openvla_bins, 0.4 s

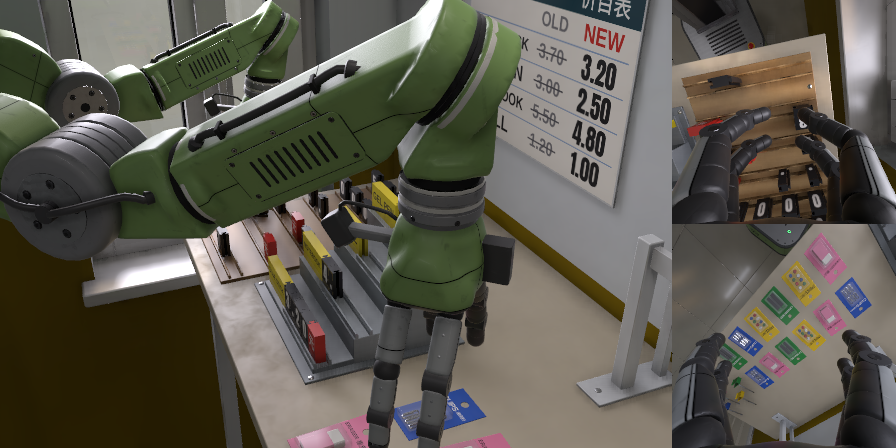R 77 124 577, 2 89 46, 39 -43 81, 126, tips 18 -74 147, 18 74 147, -18 74 147, -18 -74 147. L -144 -75 1231, -16 89 43, -14 -45 88, 29, tips 19 22 147, 18 -23 146, -18 -22 146, -18 22 146. Base. Camera 1429, -2 -89 -46

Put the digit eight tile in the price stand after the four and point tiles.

128 128 128 128 128 128 255 128 128 128 128 128 128 128 128 128 128 128 128 119 132 154 128 103 117 58 128 128 128 128 128 128 128 128 128 128 128 128 128 128 128
